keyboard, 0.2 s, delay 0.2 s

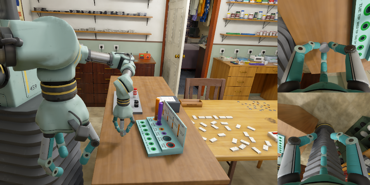R -136 290 321, 1 100 0, -99 1 -16, 43, tips 0 -29 147, 26 15 147, -25 15 146. L -55 530 793, 0 100 0, 88 0 47, 26, tips 0 22 146, 16 -10 146, -18 -10 146. Base. Camera 592, 2 37 93, 100 -4 0

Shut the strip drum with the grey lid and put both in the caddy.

R> w1 L> d7 r5 w46 x15
